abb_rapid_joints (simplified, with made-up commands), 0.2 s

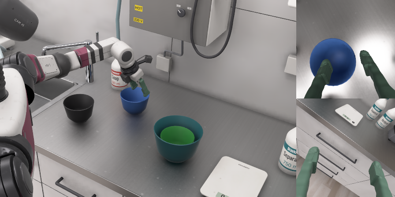R joints 14 44 64 -76 69 -100, 496 -309 1092, 49 72 -50, 87 -44 23, 100. L joints 25 60 58 -130 71 10, 505 544 1089, 38 21 -90, 49 -87 1, 57. Torso joints 945. Camera 199 -745 1901, 22 81 -54, 97 -23 4
T_ROB_R: MoveAbsJ [13.6,44.5,64.0,-75.9,69.5,-100.0], v10, fine, tool0;
T_ROB_R: g_MoveTo 100.0;
T_ROB_L: MoveAbsJ [25.0,60.2,58.1,-129.6,71.4,9.9], v10, fine, tool0;
T_ROB_L: g_MoveTo 57.2;
Set_torso [945.0];

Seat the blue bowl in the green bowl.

T_ROB_R: MoveAbsJ [13.7,44.5,63.7,-75.9,69.6,-100.1], v10, fine, tool0;
T_ROB_L: MoveAbsJ [24.1,61.4,52.7,-128.3,66.7,7.8], v200, fine, tool0;
